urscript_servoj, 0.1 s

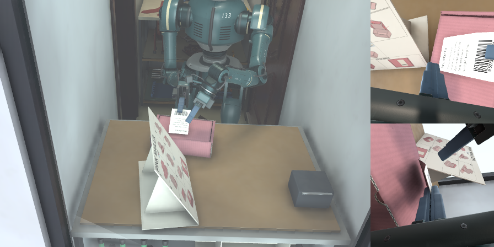R joints 16 -5 -29 104 -28 -50 -62, 582 -33 941, 96 10 -24, 24 2 97, 0. L joints 62 4 -33 63 42 -82 -57, 661 22 960, 41 -40 -82, -91 -10 -41, 0. Torso joints 372. Base. Camera 1832 256 1769, -80 -17 -57, -23 97 4
servoj([0.2737, -0.0917, -0.5009, 1.8218, -0.4911, -0.8809, -1.0846]) # right
rq_move(254) # right
servoj([1.0798, 0.0641, -0.5816, 1.1067, 0.7364, -1.4225, -1.0006]) # left
rq_move(255) # left
set_torso([0.372])
set_base([0.000, 0.000, 0.0000])

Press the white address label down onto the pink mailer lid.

servoj([0.2743, -0.0909, -0.5009, 1.8218, -0.4899, -0.8806, -1.0851]) # right
servoj([1.0786, 0.0646, -0.5821, 1.1099, 0.7356, -1.4212, -1.0010]) # left
set_base([0.000, 0.000, 0.0003])
